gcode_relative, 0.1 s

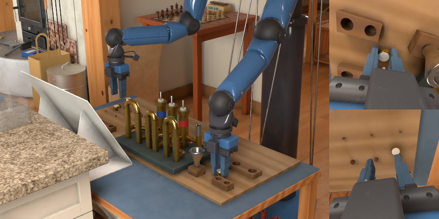R 488 -328 96, 0 0 -100, 7 -100 0, 41. L 584 314 30, 0 0 -100, 9 -100 0, 23. Base. Camera 1668 1336 829, -60 -71 -37, -75 66 -3

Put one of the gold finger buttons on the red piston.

T1 G91 G1 X-1.6 Y-7.9 Z-9.4
T2 G91 G1 X0.0 Y0.0 Z0.0 A0.0 B0.0 C0.0 S1.0
